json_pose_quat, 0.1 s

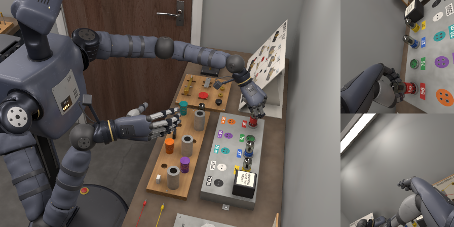R 498 -90 385, 33 93 -14, 92 -28 29, 96, tips 15 -12 123, 21 106 124, 4 106 125, -13 107 122, -28 104 102. L 734 348 70, 23 24 -94, -73 69 0, 22, tips 15 -28 124, 23 -66 125, 6 -65 125, -10 -43 56, -22 -42 51. Base. Camera 790 -815 1072, -25 70 -67, 94 34 0
{"right": {"position": [0.498, -0.090, 0.385], "rotation": [0.296, -0.546, -0.522, -0.585], "gripper": 0.096, "thumb": [0.015, -0.012, 0.123], "index": [0.021, 0.106, 0.124], "middle": [0.004, 0.106, 0.125], "ring": [-0.013, 0.107, 0.122], "little": [-0.028, 0.104, 0.102]}, "left": {"position": [0.734, 0.348, 0.070], "rotation": [0.154, -0.390, 0.905, 0.067], "gripper": 0.022, "thumb": [0.015, -0.028, 0.124], "index": [0.023, -0.066, 0.125], "middle": [0.006, -0.065, 0.125], "ring": [-0.010, -0.043, 0.056], "little": [-0.022, -0.042, 0.051]}, "base": [0.000, 0.000, 0.000]}

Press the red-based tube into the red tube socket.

{"right": {"position": [0.498, -0.091, 0.385]}, "left": {"position": [0.734, 0.348, 0.071], "rotation": [0.155, -0.390, 0.905, 0.067], "gripper": 0.007, "thumb": [0.017, -0.049, 0.118], "index": [0.022, -0.055, 0.122], "middle": [0.006, -0.055, 0.121], "little": [-0.021, -0.042, 0.051]}}
